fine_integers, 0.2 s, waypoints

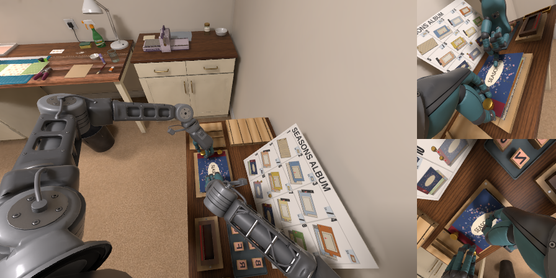R 408 253 79, 47 84 -27, -12 -24 -96, 0, tips 33 78 94, 29 109 122, 5 40 64, -10 37 58. L 449 356 33, 0 1 -100, -25 97 1, 26, tips 15 -26 124, 24 -67 126, 6 -67 126, -10 -40 65. Base. Head 48 55. Camera 209 54 687, 39 43 -82, 74 -67 0
40788,25290,7864,-17985,4540,-3641,0,3279,7820,9406,2864,10911,12151,541,4035,6426,-1026,3749,5847,44910,35630,3316,3894,-31169,-148,2633,1504,-2608,12444,2422,-6733,12582,565,-6750,12577,-1021,-4035,6485,0,0,0,8316,9531

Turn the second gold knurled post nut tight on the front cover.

40785,25242,7415,-17947,4581,-3621,0,3278,7815,9402,2963,12227,11538,529,4078,6396,-992,3754,5896,44782,35472,3316,9782,-29890,-40,1610,1515,-3061,12447,2322,-6192,12583,665,-6150,12577,-1020,-4057,6533,6,-2,3,8313,9532
